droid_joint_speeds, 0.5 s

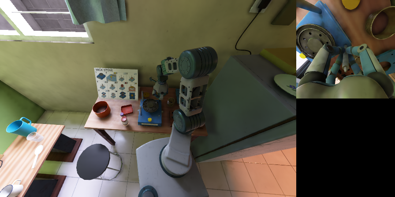R joints 32 -40 12 125 0 44 103, 509 -45 124, 0 0 -100, -8 -100 0, 12, tips 0 -15 157, 15 0 157, 0 16 157, -16 0 157. Torso joints 485. Base. Head -11 52. Camera 14 149 773, 60 -12 -79, -19 -98 0

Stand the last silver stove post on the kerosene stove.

[-0.02, 0.03, -0.26, -0.12, 0.00, 0.37, -0.03, 0.83, 0.000, -0.015, 0.003, 0.015, 0.000, 0.003, 0.000, 0.012, 0.001, -0.012, 0.000, 0.001, 0.000, 0.000, 0.000, 0.000, 0.00, 0.00]
